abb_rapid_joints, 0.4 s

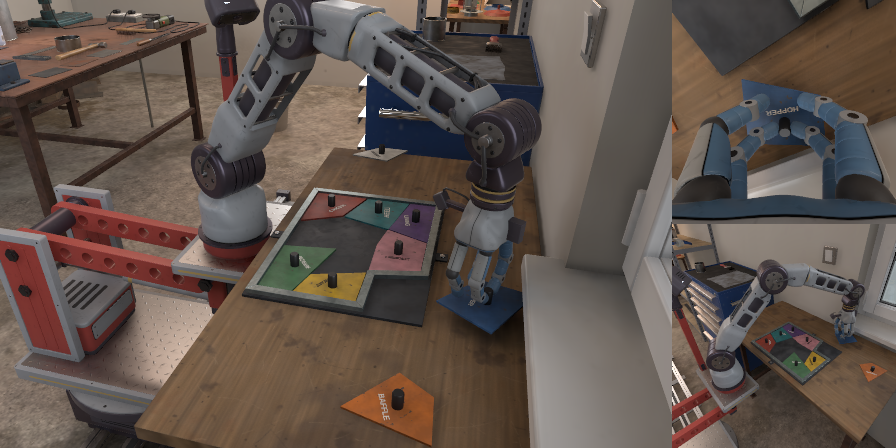R joints 28 33 78 0 70 -92, 873 -297 853, -1 1 -100, 45 89 1, 30, tips 18 -23 147, 18 23 147, -18 14 145, -18 -14 144. Torso joints 187. Base. Camera 838 -994 1352, -23 83 -50, 97 26 0
MoveAbsJ [28.3,33.1,77.6,0.4,69.8,-91.5], vmax, fine, tool0;
g_MoveTo 29.7;
Set_thumb [18.4,-22.9,146.7];
Set_index [18.4,22.8,146.5];
Set_middle [-18.4,14.4,145.0];
Set_ring [-18.4,-13.5,144.5];
Set_torso [186.6];
Set_base [0.0,0.0,0.0];

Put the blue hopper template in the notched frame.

MoveAbsJ [28.4,31.3,80.0,0.4,69.2,-91.6], vmax, fine, tool0;
g_MoveTo 29.5;
Set_thumb [18.4,-22.3,146.5];
Set_index [18.4,22.5,146.5];
Set_middle [-18.4,7.2,142.3];
Set_ring [-18.4,-7.1,141.8];
Set_base [0.0,0.2,0.0];
